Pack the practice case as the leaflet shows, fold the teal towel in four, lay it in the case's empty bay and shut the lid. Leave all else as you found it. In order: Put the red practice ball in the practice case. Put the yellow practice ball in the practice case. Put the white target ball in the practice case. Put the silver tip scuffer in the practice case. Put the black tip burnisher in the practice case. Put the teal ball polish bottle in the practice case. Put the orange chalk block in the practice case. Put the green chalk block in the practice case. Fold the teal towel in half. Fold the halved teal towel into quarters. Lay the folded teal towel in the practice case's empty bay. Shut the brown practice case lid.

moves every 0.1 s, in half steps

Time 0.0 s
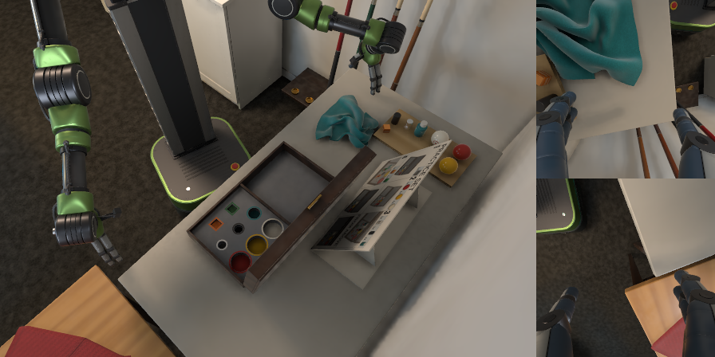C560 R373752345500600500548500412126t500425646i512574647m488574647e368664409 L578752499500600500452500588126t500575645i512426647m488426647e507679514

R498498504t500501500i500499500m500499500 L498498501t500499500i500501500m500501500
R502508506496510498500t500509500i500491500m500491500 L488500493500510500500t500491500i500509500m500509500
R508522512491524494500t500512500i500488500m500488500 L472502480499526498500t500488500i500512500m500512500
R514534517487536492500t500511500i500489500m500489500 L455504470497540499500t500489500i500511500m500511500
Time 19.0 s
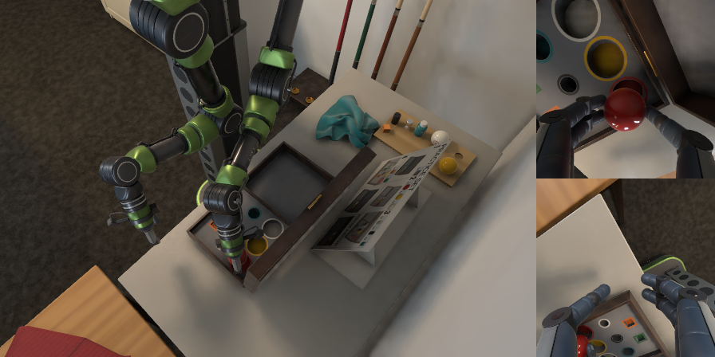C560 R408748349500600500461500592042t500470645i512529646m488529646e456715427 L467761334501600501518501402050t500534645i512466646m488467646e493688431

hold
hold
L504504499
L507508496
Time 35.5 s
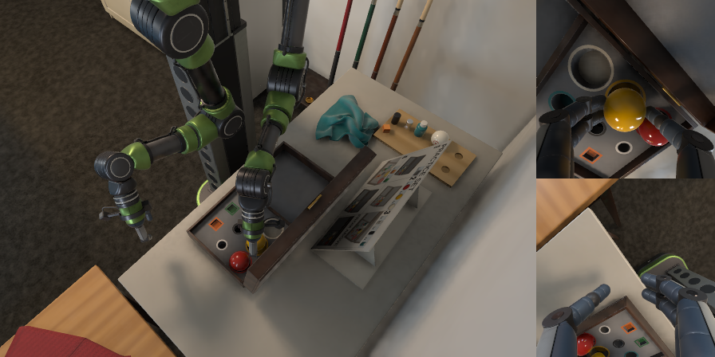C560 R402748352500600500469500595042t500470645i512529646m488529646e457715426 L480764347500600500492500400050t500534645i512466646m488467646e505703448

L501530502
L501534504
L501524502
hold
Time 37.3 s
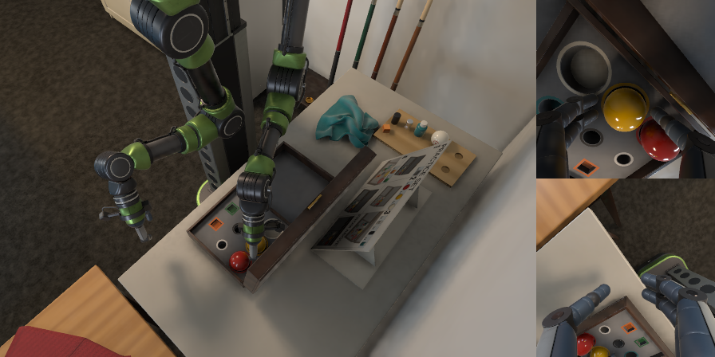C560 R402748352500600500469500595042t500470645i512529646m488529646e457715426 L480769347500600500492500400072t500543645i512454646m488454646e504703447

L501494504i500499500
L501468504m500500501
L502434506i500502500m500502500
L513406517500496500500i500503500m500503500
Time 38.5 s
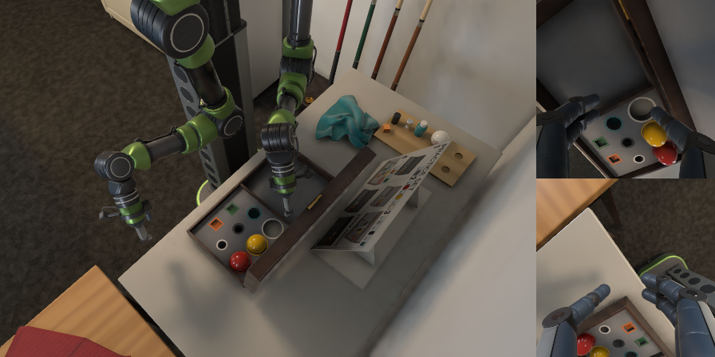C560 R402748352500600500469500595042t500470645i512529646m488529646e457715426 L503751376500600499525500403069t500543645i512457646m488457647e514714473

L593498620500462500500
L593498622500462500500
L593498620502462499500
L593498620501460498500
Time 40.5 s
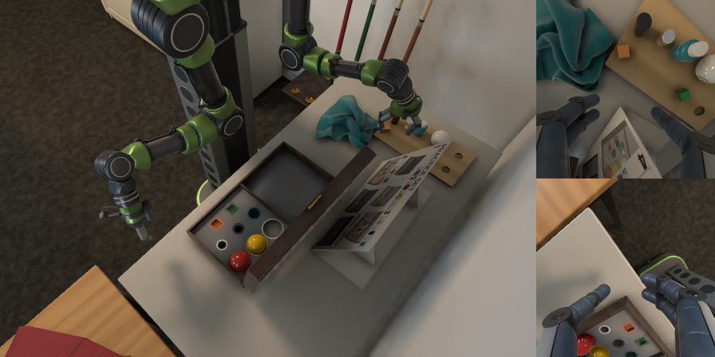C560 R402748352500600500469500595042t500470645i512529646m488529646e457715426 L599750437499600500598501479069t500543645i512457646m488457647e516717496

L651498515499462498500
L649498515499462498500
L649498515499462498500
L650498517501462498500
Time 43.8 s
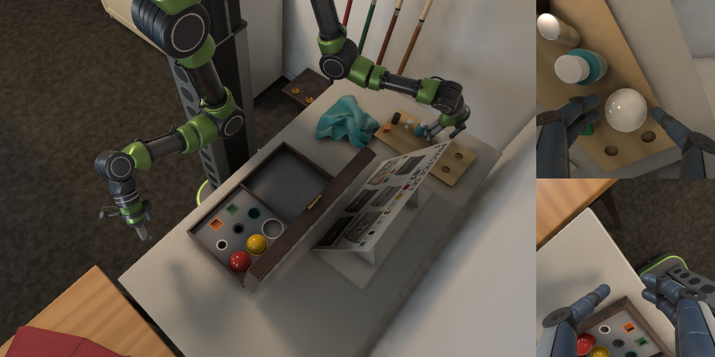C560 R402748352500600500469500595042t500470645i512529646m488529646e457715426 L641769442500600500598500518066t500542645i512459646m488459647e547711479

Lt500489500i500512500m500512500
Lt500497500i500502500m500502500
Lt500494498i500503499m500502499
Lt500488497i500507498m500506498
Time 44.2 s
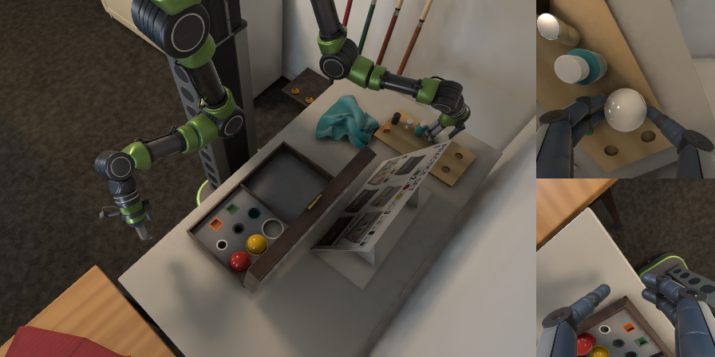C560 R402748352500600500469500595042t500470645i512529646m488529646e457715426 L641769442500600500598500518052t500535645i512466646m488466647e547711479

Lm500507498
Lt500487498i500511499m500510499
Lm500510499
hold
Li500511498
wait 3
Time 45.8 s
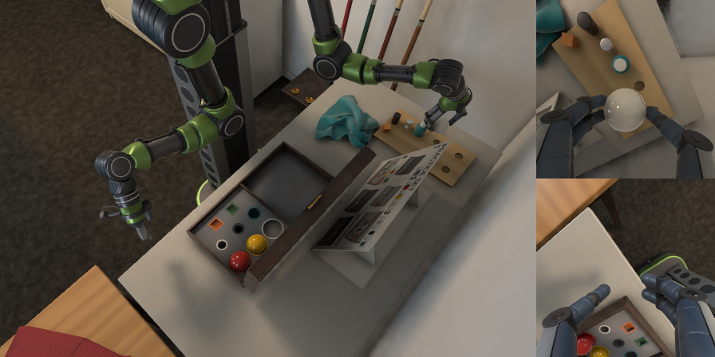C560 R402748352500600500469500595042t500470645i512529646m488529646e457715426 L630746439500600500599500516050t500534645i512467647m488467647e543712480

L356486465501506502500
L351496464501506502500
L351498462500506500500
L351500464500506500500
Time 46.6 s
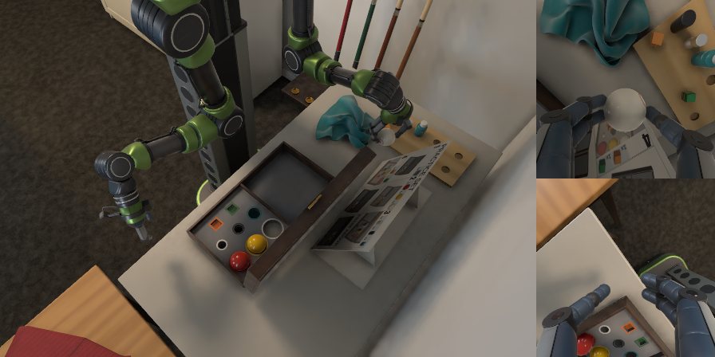C560 R402748352500600500469500595042t500470645i512529646m488529646e457715426 L583745427501600501600499509050t500534645i512467647m488467647e520717492

L354500457
L354500453499506502500
L359500445499506502500
L360500437499508502500
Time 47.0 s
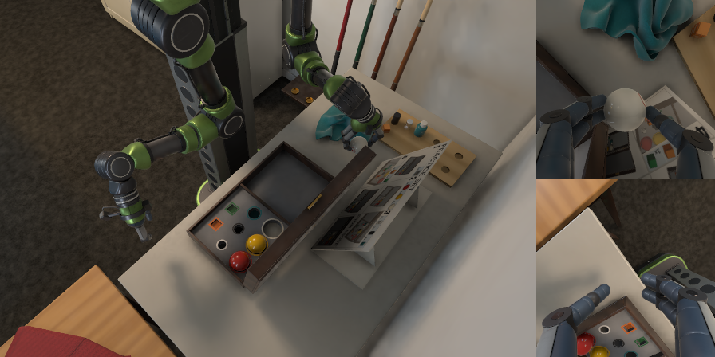C560 R402748352500600500469500595042t500470645i512529646m488529646e457715426 L560745419501600500600499506050t500534645i512467647m488467647e517717495

L365500429501508502500
L367500422501508502500
L372500417
L376498410499506502500
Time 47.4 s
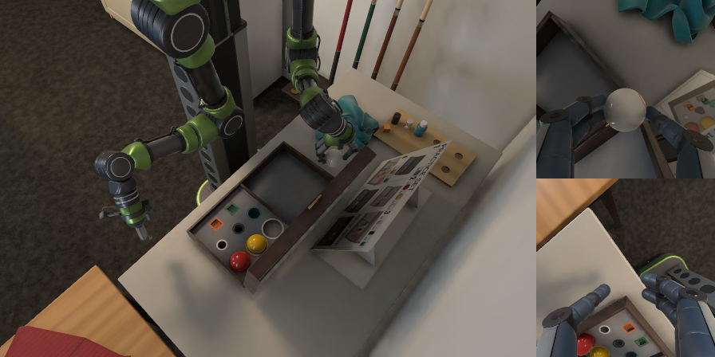C560 R402748352500600500469500595042t500470645i512529646m488529646e457715426 L539745406501600501600499502050t500534645i512467647m488467647e518717489

L381498404499506502500
L385498399498508501500
L391500395
L392498393500506500500
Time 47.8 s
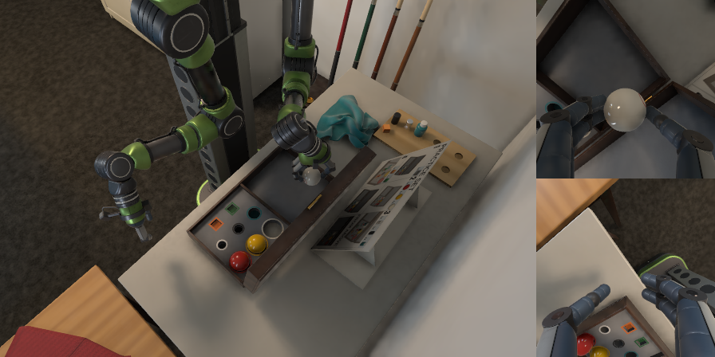C560 R402748352500600500469500595042t500470645i512529646m488529646e457715426 L521746390501600501600499498050t500534645i512467647m488467647e515714474

L394498392501506502500
L394496392499508502500
L394502394499508502500
L397508395498508501500
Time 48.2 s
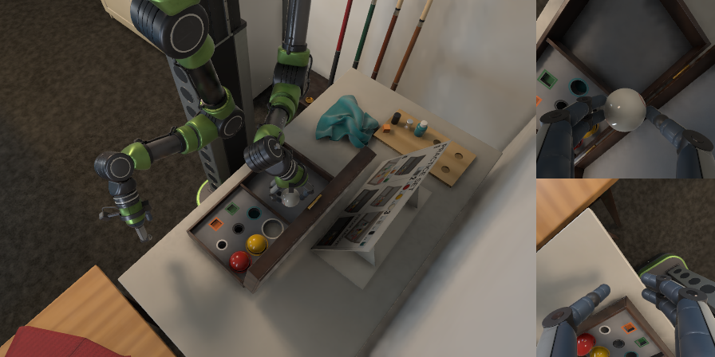C560 R402748352500600500469500595042t500470645i512529646m488529646e457715426 L504746372500600501600500494050t500534645i512467647m488467647e508708456

L409528409498506501500
L429552430
L454572454
L475580476499502502500
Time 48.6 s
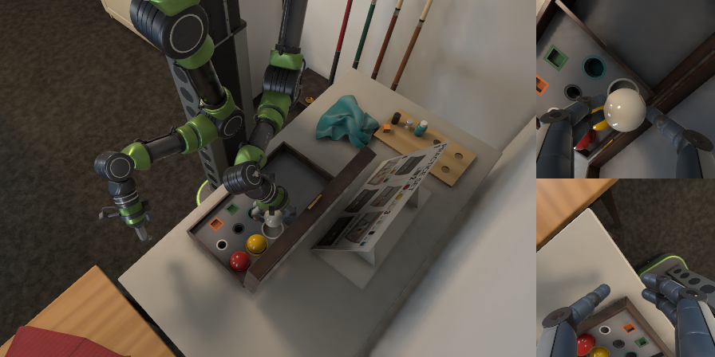C560 R402748352500600500469500595042t500470645i512529646m488529646e457715426 L493754360501600501600499492050t500534645i512467647m488467647e502701444

L490568492
L498544501
hold
hold
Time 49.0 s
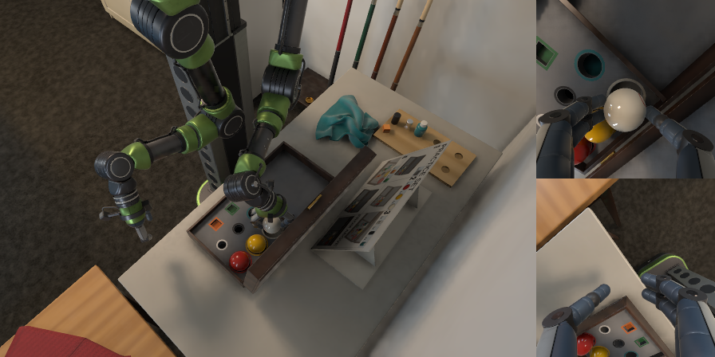C560 R402748352500600500469500595042t500470645i512529646m488529646e457715426 L492762359500600501600500492050t500534645i512467647m488467647e501699443

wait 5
L501496504
hold
hold
hold
L501504504
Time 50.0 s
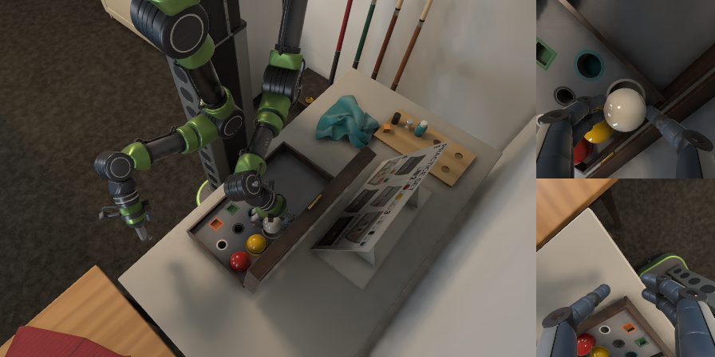C560 R402748352500600500469500595042t500470645i512529646m488529646e457715426 L492762360500600501600500492050t500534645i512467647m488467647e501700443

L501512504
L502520506
L501524504
L501530504
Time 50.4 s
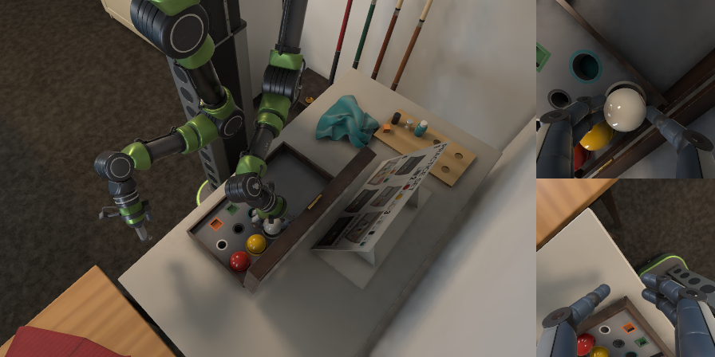C560 R402748352500600500469500595042t500470645i512529646m488529646e457715426 L493765360500600501600500492050t500534645i512467647m488467647e501700443

L501532502
L501524502
hold
hold
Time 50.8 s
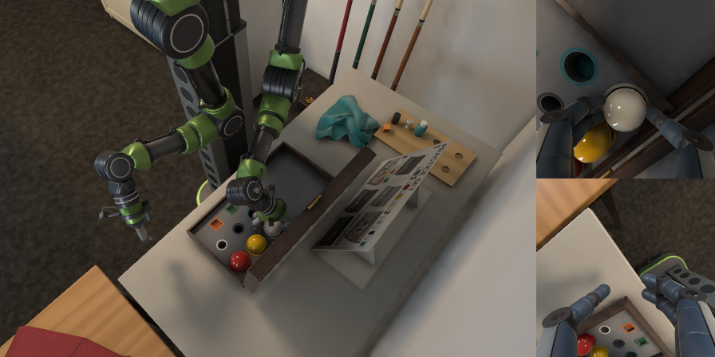C560 R402748352500600500469500595042t500470645i512529646m488529646e457715426 L493769360500600501600500492050t500534645i512467647m488467647e501699442

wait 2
Lt500494499i500506499m500505499
Lt500501500i500501500m500501500
Lt500501500i500498500m500498500
Lt500502500i500497500m500497500
Lt500503500i500496500m500496500
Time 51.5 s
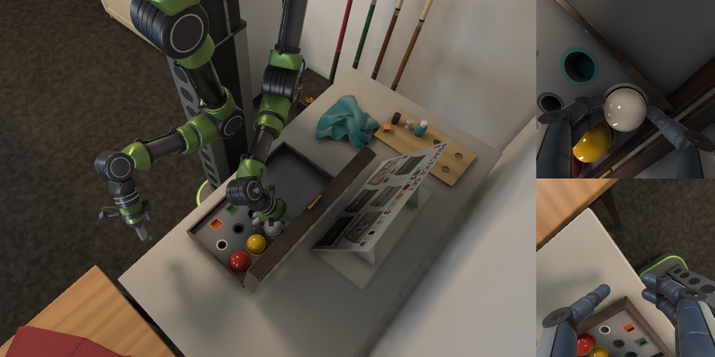C560 R402748352500600500469500595042t500470645i512529646m488529646e457715426 L493769360500600501600500492055t500536645i512464647m488465647e501699442

Lt500506500i500494500m500494500
hold
Lt500503500i500497500
hold
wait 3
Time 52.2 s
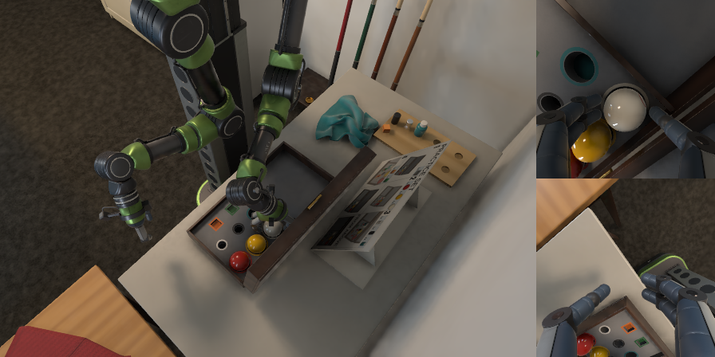C560 R402748352500600500469500595042t500470645i512529646m488529646e457715426 L493769360500600501600500492065t500541645i512460647m488460647e501699442

L501482502
L501452502
L507420511498500501500
L519400526494500502500
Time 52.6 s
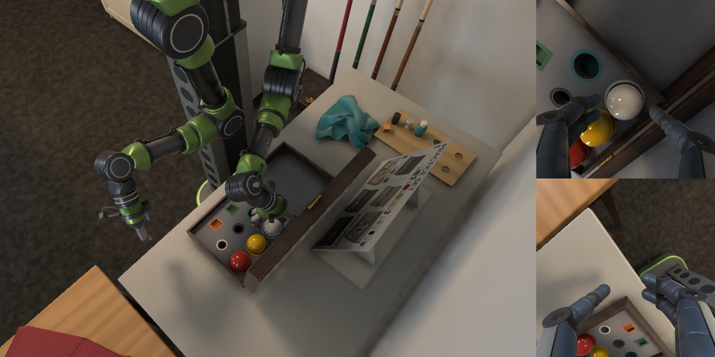C560 R402748352500600500469500595042t500470645i512529646m488529646e457715426 L493761360500600500600500492065t500541645i512460647m488459647e501700443

L543410551488500503500
L567438577483500507500
L587468599481498507500
L598488610485498504500
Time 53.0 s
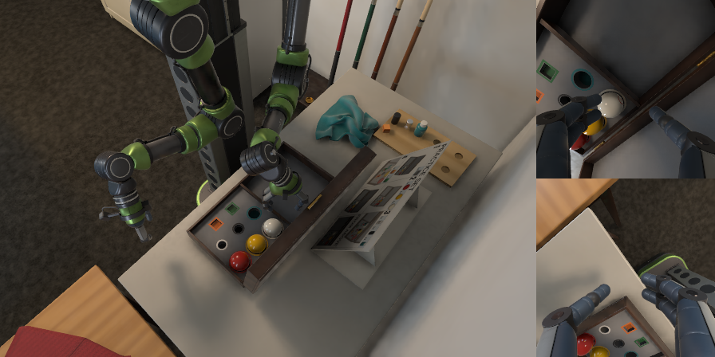C560 R402748352500600500469500595042t500470645i512529646m488529646e457715426 L504751371496600491600503492065t500541645i512460647m488459647e508709457

L603496613488496503500
L603498613492496500500
L601500611496494499500
L601500611499490498500
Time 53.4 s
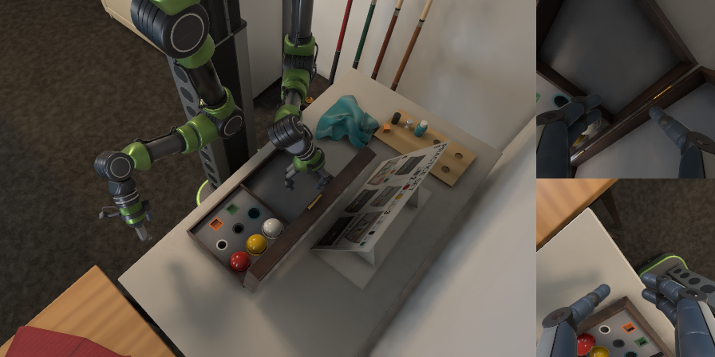C560 R402748352500600500469500595042t500470645i512529646m488529646e457715426 L520751389496599486600504494065t500541645i512460647m488459647e515715478

L603500611501488498500
L604500608503486497500
L608500605504482499500
L608498601504480499500
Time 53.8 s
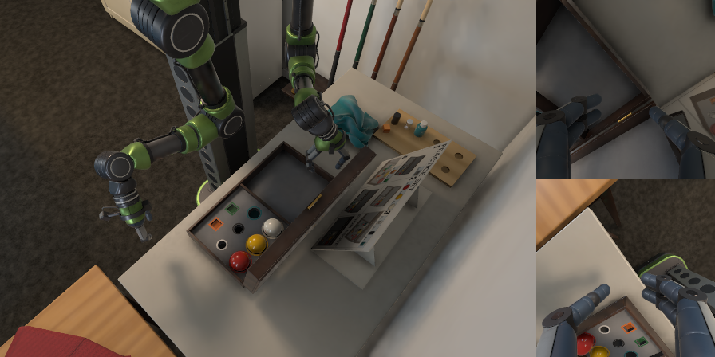C560 R402748352500600500469500595042t500470645i512529646m488529646e457715426 L537751406497599487600503503065t500541645i512460647m488459647e518717494

L610498600506476498500
L612498598505472496500
L615500593507468496500
L618500590506466498500
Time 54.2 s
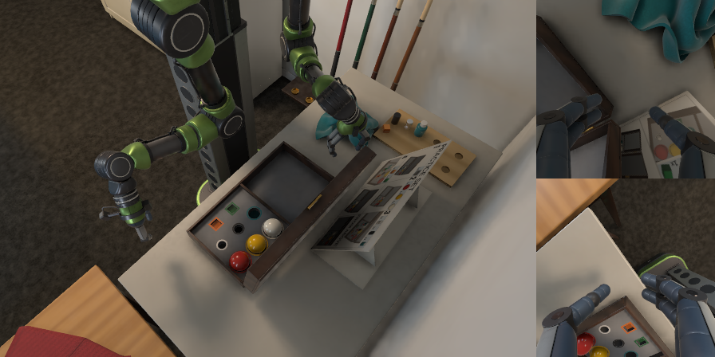C560 R402748352500600500469500595042t500470645i512529646m488529646e457715426 L555751421499599490598503518065t500541645i512460647m488459647e515716503

L619500588506464498500
L623500585506464498500
L624500582506464498500
L625500580506464498500
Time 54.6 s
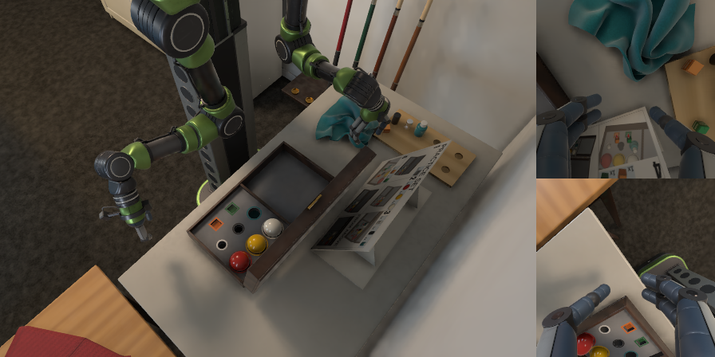C560 R402748352500600500469500595042t500470645i512529646m488529646e457715426 L575751435500600492593503537065t500541645i512460647m488459647e513716503

L627500579506466498500
L629498579506466498500
L629498579506468498500
L629498577506470498500
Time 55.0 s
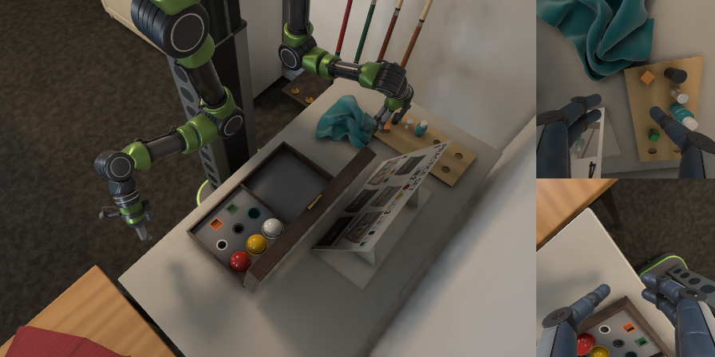C560 R402748352500600500469500595042t500470645i512529646m488529646e457715426 L595751447501600495585502553065t500541645i512460647m488459647e516717496

L626504575508474500500
L624510574509476502500
L604524563507480502500
L574542544
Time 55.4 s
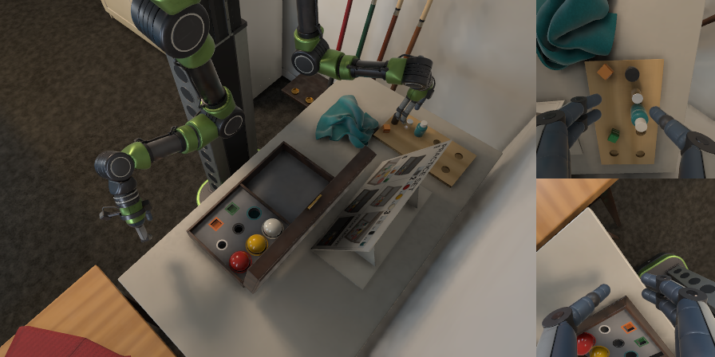C560 R402748352500600500469500595042t500470645i512529646m488529646e457715426 L614754458500600499577501564065t500541645i512460647m488459647e526716490

L542546524
L517534510
hold
hold
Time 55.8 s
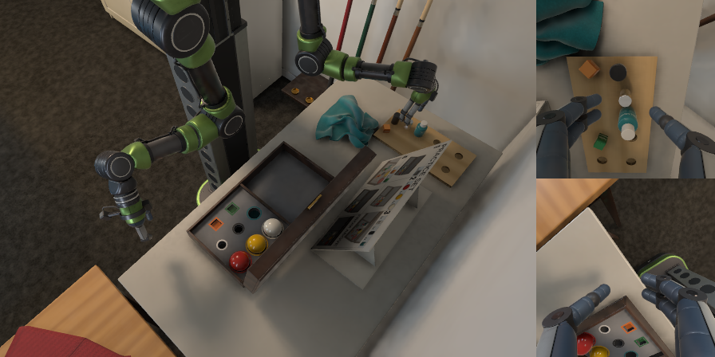C560 R402748352500600500469500595042t500470645i512529646m488529646e457715426 L618759460500600499576501565065t500541645i512460647m488459647e529716489

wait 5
L498498501
hold
hold
L498516501502500499500t500491500i500508500m500508500
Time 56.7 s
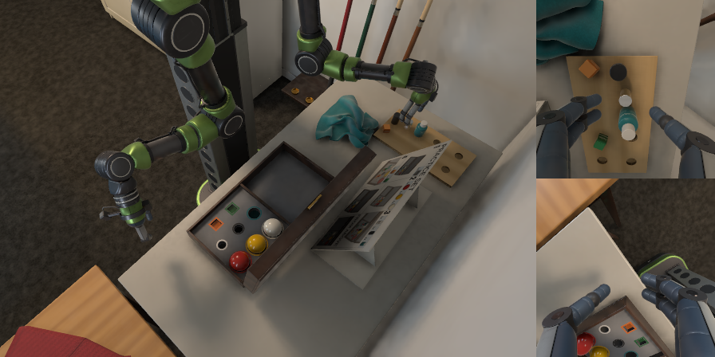C560 R402748352500600500469500595042t500470645i512529646m488529646e457715426 L618759460500600499576500565065t500541645i512460647m488459647e529716489

L500536500t500488500i500512500m500512500
L498548501t500488500i500512500m500512500
L498548501t500499500i500501500m500501500
L499534502t500495499i500504499m500504499
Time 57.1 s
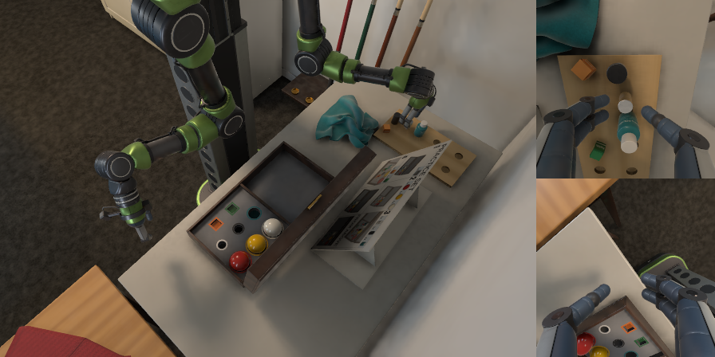C560 R402748352500600500469500595042t500470645i512529646m488529646e457715426 L618765460500600500576500565043t500530645i512470647m488470647e528716489

Lt500497500i500504500m500504500
Lt500497500i500503500m500503500
Lt500493499i500506499m500506499
Lt500499500i500501500m500501500
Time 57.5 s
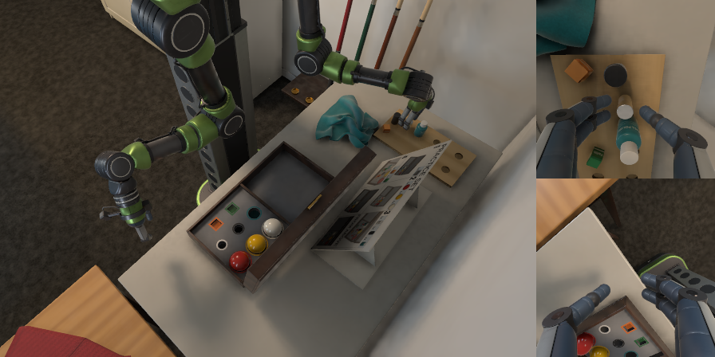C560 R402748352500600500469500595042t500470645i512529646m488529646e457715426 L618768460500600500576500565036t500527645i512473646m488473646e528716489

Lt500495499i500505499m500505499
R488500495 Lt500495501i500506501m500506501
R467500486500496500500 Lt500490501i500511501m500511501
R448498475500494500500 Lt500490501i500511501m500511501
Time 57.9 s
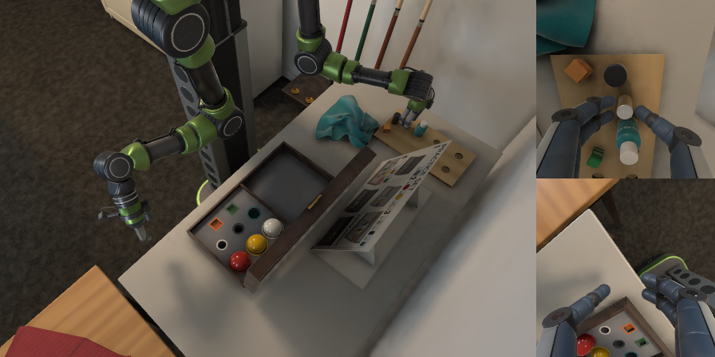C560 R401748351500600500469500595042t500470645i512529646m488529646e456715424 L618768460500600500576500565023t500520645i512480647m488480647e528716489

R436498470500492500500 Lt500499500i500502500m500502500
R431500467500490500500 Lt500495498i500504498m500504498
R428500466500490500500 L498498501t500492496i500505497m500506497
R429498468500490500500 Lt500491497i500506498
